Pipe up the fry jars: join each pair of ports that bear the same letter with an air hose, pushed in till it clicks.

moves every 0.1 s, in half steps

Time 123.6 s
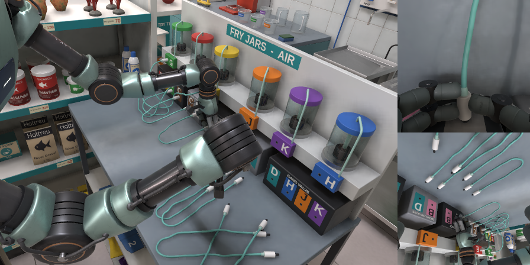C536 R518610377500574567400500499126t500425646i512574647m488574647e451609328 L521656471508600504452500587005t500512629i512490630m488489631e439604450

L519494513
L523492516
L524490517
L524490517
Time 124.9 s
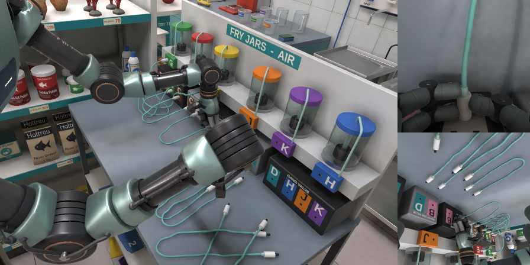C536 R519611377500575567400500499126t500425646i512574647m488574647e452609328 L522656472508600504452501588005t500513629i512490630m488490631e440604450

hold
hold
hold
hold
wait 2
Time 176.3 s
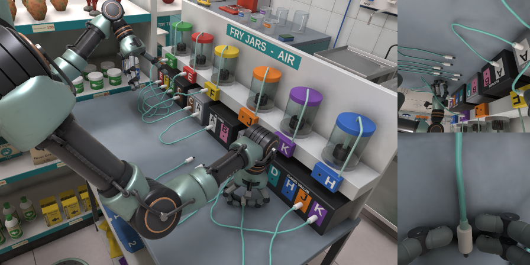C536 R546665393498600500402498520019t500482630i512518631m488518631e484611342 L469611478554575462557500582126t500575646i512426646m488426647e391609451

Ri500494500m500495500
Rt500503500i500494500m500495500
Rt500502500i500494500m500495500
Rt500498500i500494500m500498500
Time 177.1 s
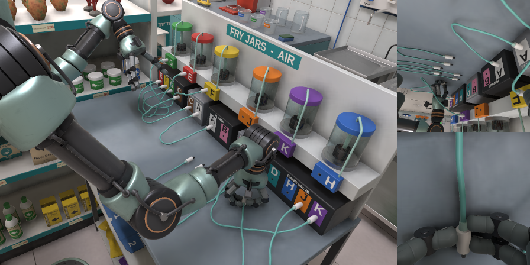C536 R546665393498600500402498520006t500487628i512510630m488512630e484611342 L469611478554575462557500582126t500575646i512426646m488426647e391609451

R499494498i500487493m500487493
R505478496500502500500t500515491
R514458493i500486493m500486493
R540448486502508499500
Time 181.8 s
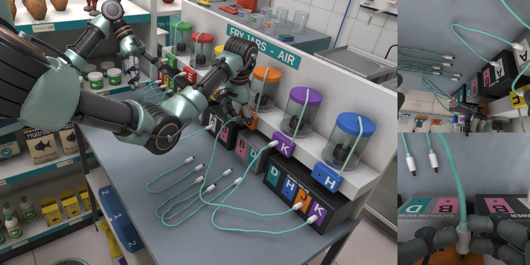C536 R540627444510599507441500581006t500487628i512510631m488511630e482596385 L469611478554575462557500582126t500575646i512426646m488426647e391609451

R512496507t500516490i500486491m500486492
R516498510
R517498512
R522496514
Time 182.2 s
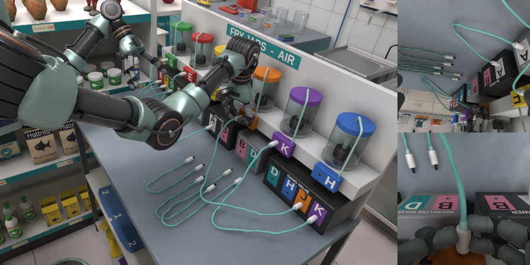C536 R542627445509599507441500581006t500487628i512510630m488511630e484593387 L468611478555575462557500582126t500575646i512426646m488426647e391609451

R525498515
hold
R519496511
R519496511501502497500
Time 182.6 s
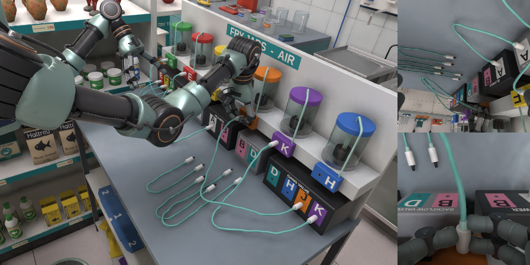C536 R543627445510599507441500581006t500487628i512510630m488511630e484592387 L468610478555575462557500582126t500575646i512426646m488426647e391609451

hold
hold
R509496505
R499496498
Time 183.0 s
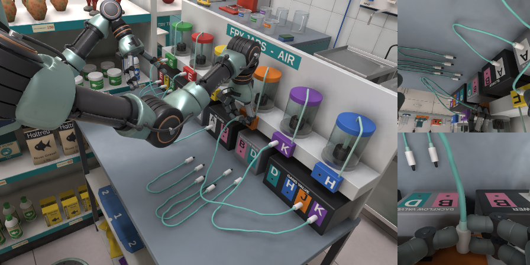C536 R543627445511599508441500581006t500487628i512510630m488511630e484593387 L468611478555575462557500582126t500575646i512426646m488426647e391609451

R496496497
R496496497
R496496497
hold
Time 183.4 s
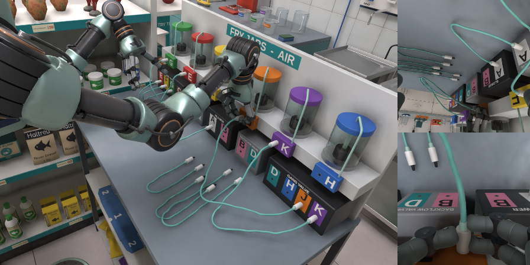C536 R542627445511599508441500581006t500487628i512510630m488511630e483595386 L469611478554575462557500582126t500575646i512426646m488426647e391609451

hold
hold
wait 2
R496496495
hold
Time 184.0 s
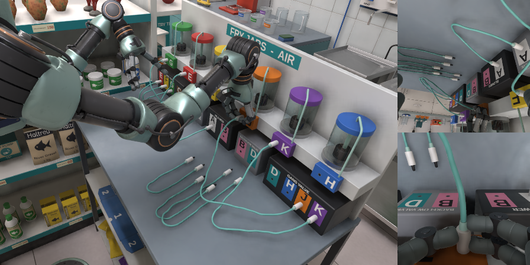C536 R542627445511599508441500581006t500487628i512510630m488511630e483595386 L469611478554575462557500582126t500575646i512426646m488426647e391609451

hold
R494496496
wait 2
Rt500511493i500491494m500491495
Rt500500498i500502498m500501498
Rt500493501i500509500m500507500
Rt500492502i500510500m500508501
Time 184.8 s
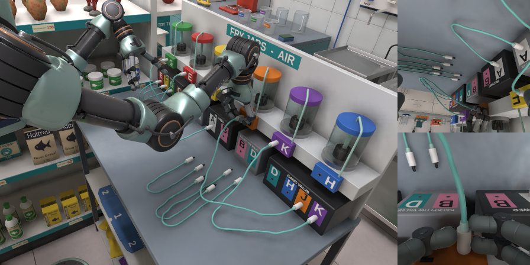C536 R542627445511599507442500581014t500484629i512515630m488515630e483595386 L469611478554575462557500582126t500575646i512426646m488426647e391609450

Rt500492502m500508501
Rt500497501m500503501
Ri500501500
R499496498t500501499
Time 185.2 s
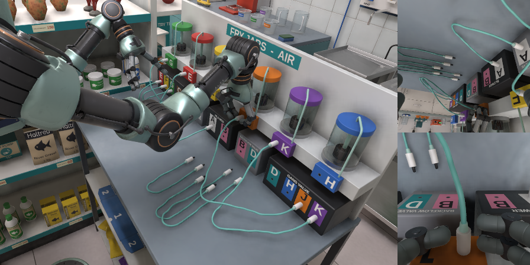C536 R542627445511599507442500581024t500479630i512520631m488520631e483595386 L469611478554575462557500582126t500575646i512426646m488426647e391609451

R499478489i500499500
R503462474
R518466445500498500500
R533480416
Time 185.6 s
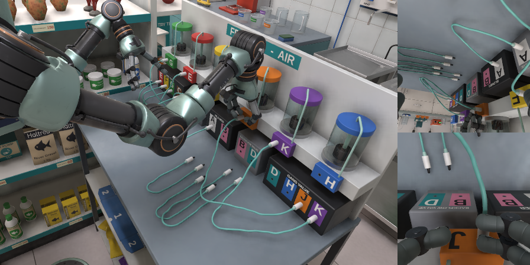C536 R545621437511599507441500581023t500479629i512519630m488520631e486595383 L469611478555575462557500582126t500575646i512426646m488426647e391609451

R539490401502498499500
R542494398503498496500
R541496401
R539494401
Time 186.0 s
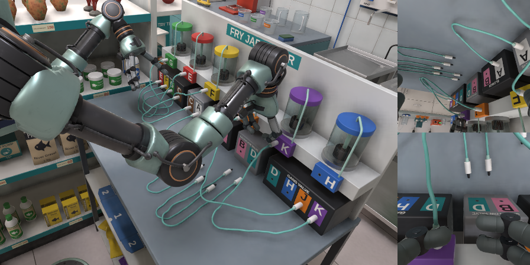C536 R554620415512599509440500580023t500479629i512519630m488520631e493599364 L469611478554575462557500582126t500575646i512426646m488426647e391609451

R540494403497498504500
R540502403495498507500
R536526414496498506500
R529554431
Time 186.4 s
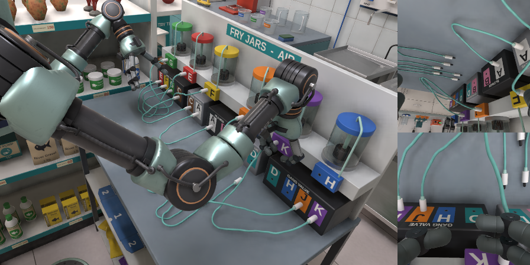C536 R563624395508599507439500579023t500479629i512519630m488520631e500596347 L469611478554575462557500582126t500575646i512426646m488426647e391609451

R516578459498498501500
R502596486
R492602506
R484600517500498500500
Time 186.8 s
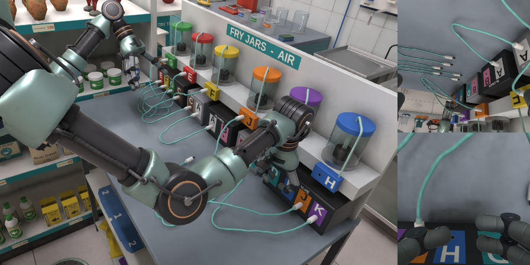C536 R564645393507600506438500579023t500479629i512519630m488520631e496600343 L469611478554575462557500582126t500575646i512426646m488426647e391609451

R468576540
R451552564499498498500
R440528578499498498500
R434516580498498501500
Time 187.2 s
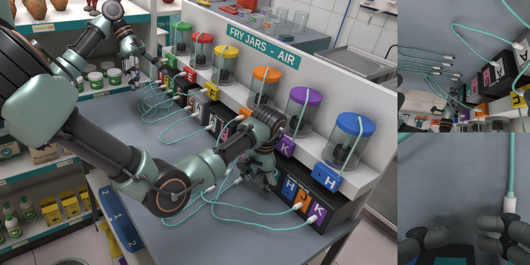C536 R553656406507600506437499578023t500479629i512519630m488520631e488607352 L469611478554575462557500582126t500575646i512426646m488426647e391609451

R447506565
R462502547
R479498526
hold
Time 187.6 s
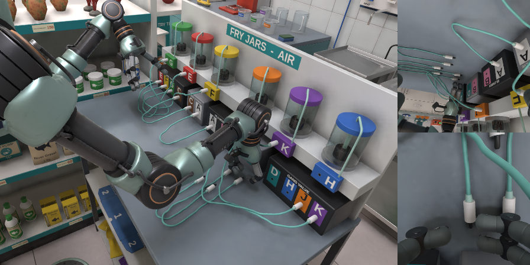C536 R547657414506600507437498578023t500479629i512519630m488520631e484609359 L469611478554575462557500582126t500575646i512426646m488426647e391609451

R497496504
R497496504
R495496503
R486498498497496499500
R478502491500496500500
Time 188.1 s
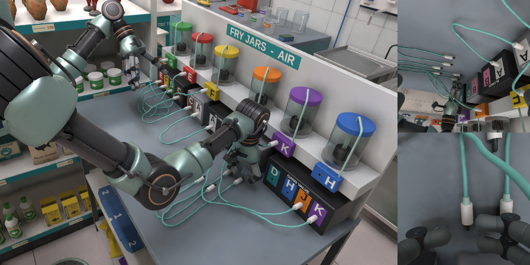C536 R546658414505600508436498577023t500479629i512519630m488520631e483610358 L469611478554575462557500582126t500575646i512426646m488426647e391609451

R480512492
R487520495497498499500
R492526497
R496524497
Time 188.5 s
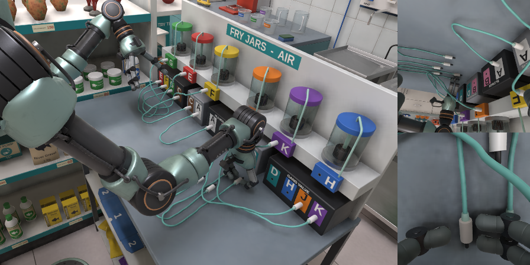C536 R544663413504600508435497576023t500479629i512519630m488520631e481612356 L469611478554575462557500582126t500575646i512426646m488426647e391609451

R502514495
R506504490
R505504491
R500504496
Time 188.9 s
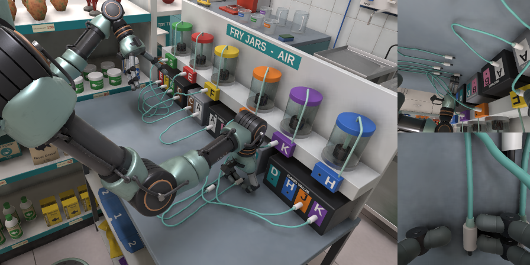C536 R545665412505600507435498576023t500479629i512519630m488520631e481612356 L469611478554575462557500582126t500575646i512426646m488426647e391609451

R499502498
hold
R497498499
hold
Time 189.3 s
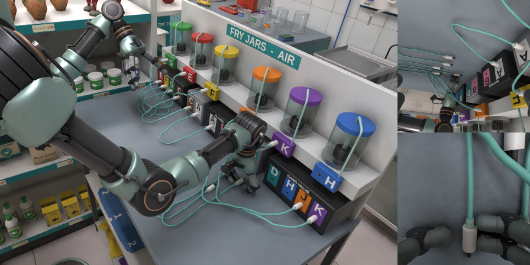C536 R545666412505600507435498576023t500479629i512519630m488520631e481612356 L469611478554575462557500582126t500575646i512426646m488426647e391609451

Rt500504500i500496500m500495500
Ri500495500
Rt500504500i500495500m500495500
Rt500503500i500495500m500495499
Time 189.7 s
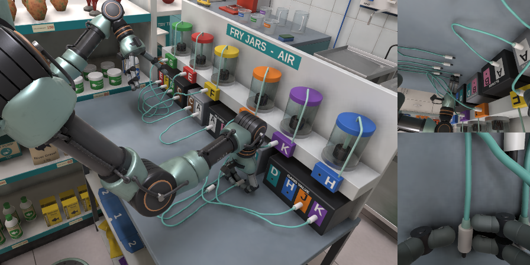C536 R545666412505600507435498576014t500483629i512514631m488515631e481612356 L469611478554575462557500582126t500575646i512426646m488426647e391609451

Rt500503500i500495500m500495500
Rt500503500i500495500m500495500
Rt500499500i500499500m500495500
Rt500505496i500496497m500496497
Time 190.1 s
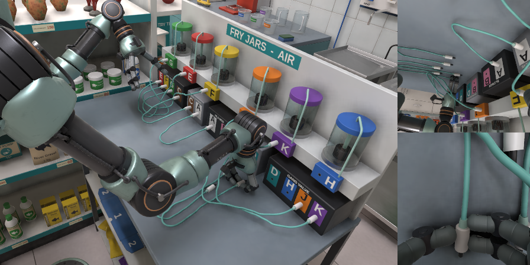C536 R545665412505600507435498576009t500484630i512511631m488510631e481612355 L469611478554575462557500582126t500575646i512426646m488426647e391609451

Rt500512492i500491494m500492494
Rt500517489i500487492m500488492
R499496498t500516490i500486492m500487492
R502482495
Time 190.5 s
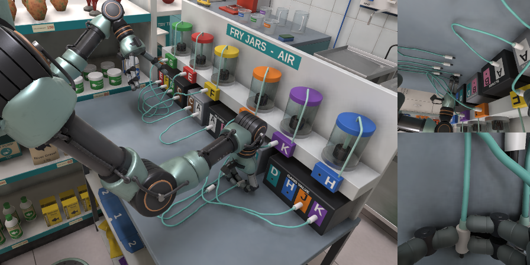C536 R545665411505600507435498576006t500487628i512510630m488510630e481612355 L469611478554575462557500582126t500575646i512426646m488426647e391609451

R509468487496500497500i500486493m500486493
R527466469492502493500t500516490
R546472452489504490500
R556478440486504489500
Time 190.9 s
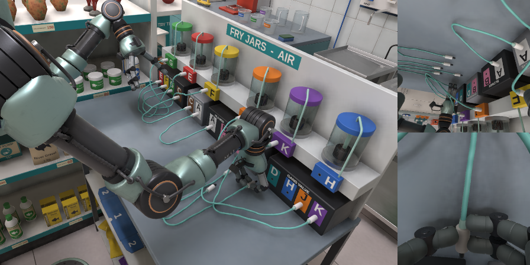C536 R553659404511599501436506577005t500487629i512510630m488510630e484610353 L469611478554575462557500582126t500575646i512426646m488426647e391609451

R557484438485504492500
R556486440485504492500
R556486445486504489500
R547490464489504492500
